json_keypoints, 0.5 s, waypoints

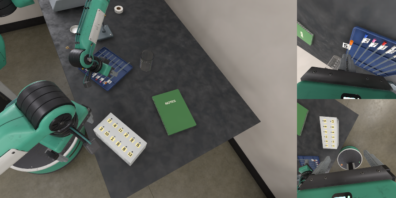R 587 -27 295, 0 0 -100, 0 -100 0, 110. L 474 342 66, 38 46 -80, -93 20 -32, 4. Camera 779 -84 807, -12 45 -88, 90 42 10
{"right": {"points": [587.6, -26.8, 415.1, 587.3, 38.0, 294.9, 587.2, -92.0, 295.2]}, "left": {"points": [429.3, 286.7, 162.1, 463.5, 344.8, 62.1, 485.3, 340.1, 69.6]}}

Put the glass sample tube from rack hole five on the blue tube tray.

{"right": {"points": [587.4, -26.9, 415.2, 587.3, 38.0, 295.2, 587.2, -92.0, 295.3]}, "left": {"points": [428.6, 288.7, 152.3, 464.3, 346.2, 52.6, 482.8, 342.3, 59.0]}}
